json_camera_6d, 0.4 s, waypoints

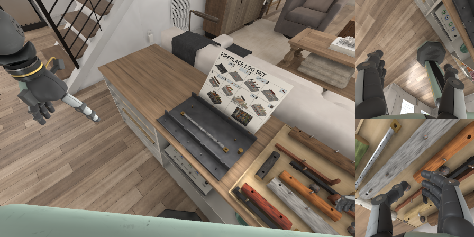R 580 326 509, 0 60 80, -2 -80 60, 29, tips 0 -24 145, 23 22 146, 0 23 146, -23 22 146. L -315 -8 446, 0 61 79, 100 7 -5, 126, tips 0 76 145, 23 -74 147, 0 -74 147, -23 -74 147. Base. Camera 732, 0 -61 -80
{"right": {"position": [0.580, 0.326, 0.509], "rotation": [-1.000, 0.016, -0.008, -0.018, -0.801, 0.598], "gripper": 0.029, "thumb": [0.000, -0.024, 0.145], "index": [0.023, 0.022, 0.146], "middle": [0.000, 0.023, 0.146], "ring": [-0.023, 0.022, 0.146]}, "left": {"position": [-0.315, -0.008, 0.446], "rotation": [0.083, -0.791, 0.606, 0.997, 0.065, -0.051], "gripper": 0.126, "thumb": [0.000, 0.076, 0.145], "index": [0.023, -0.074, 0.147], "middle": [0.000, -0.074, 0.147], "ring": [-0.023, -0.074, 0.147]}, "base": [0.000, 0.000, 0.000]}

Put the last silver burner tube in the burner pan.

{"right": {"position": [0.648, 0.381, 0.463], "rotation": [-0.909, -0.332, 0.253, 0.417, -0.728, 0.544], "gripper": 0.029, "thumb": [0.000, -0.024, 0.145], "index": [0.023, 0.022, 0.147], "middle": [0.000, 0.023, 0.146], "ring": [-0.023, 0.022, 0.147]}, "left": {"position": [-0.316, -0.008, 0.446], "rotation": [0.083, -0.791, 0.606, 0.997, 0.066, -0.051], "gripper": 0.126, "thumb": [0.000, 0.076, 0.145], "index": [0.023, -0.074, 0.147], "middle": [0.000, -0.074, 0.147], "ring": [-0.023, -0.074, 0.147]}, "base": [0.000, 0.000, 0.000]}
